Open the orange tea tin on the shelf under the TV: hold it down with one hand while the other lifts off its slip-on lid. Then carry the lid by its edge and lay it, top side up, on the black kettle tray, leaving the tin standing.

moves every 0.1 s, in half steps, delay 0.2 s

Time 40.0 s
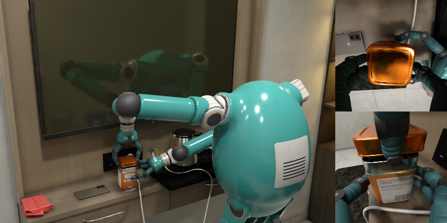C518 R463707662409531473471500596066t500459645i512542647m488542647e581666705 L458690659499600501593500536074t500545645i512453646m488453646e467604589

R500502502t500498500i500502500m500502500
Rt500497500i500503500m500503500
R502500502t500495500i500505500m500505500
R517492506500502498500t500485500i500513500m500513500
R535484508501504496500t500484500m500513500e524506545
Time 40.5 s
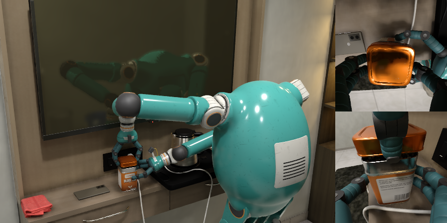C518 R463707662409531473472500596073t500455645i512545647m488545647e582667705 L458690659499600501593500536074t500545645i512453646m488453646e467604589

R560474509t500489501e542518557
R577464504502500498500t500497501e556522561
R584456495502496504500m500501500e560522557
R587450489503490512500t500501500 L502500500
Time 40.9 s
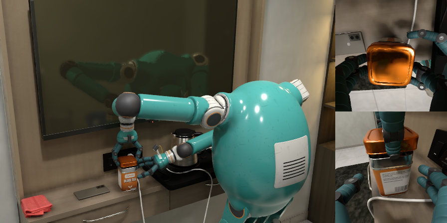C518 R473703663409533475474500596100t500440645i512557647m488557647e590670717 L458690659499600501593500536074t500545645i512453646m488453646e467604589

R585444499502486516500 L517500506500498500500
R578438514502486516500 L536498516500496500500
R576436531502486516500e561484569 L559500523500494500500
R572438541500488516500e563474571 L576500527500494500500
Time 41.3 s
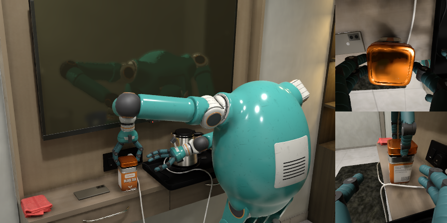C518 R492691663409527469467495594099t500441646i512557647m488558647e604672729 L461690660499600502593500537074t500545645i512453646m488453646e466605589

R569440550500488516500 L584502530500494500500
R567444554502488514500 L588508529500492500500
R570450560502490514500 L590520527500492500500
R570454560500490514500 L588530525500492498500
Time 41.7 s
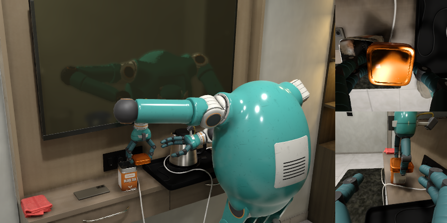C518 R508677672409517461459490591099t500441646i512557647m488558647e620665744 L478690666499600502591500542074t500545645i512453646m488453646e463615595

R574458561500490514500 L587542521500492498500
R576464559502490512500 L583546518500492500500
R582472558502490512500 L585548515500494500500
R581476554500492514500 L584548514500494500500
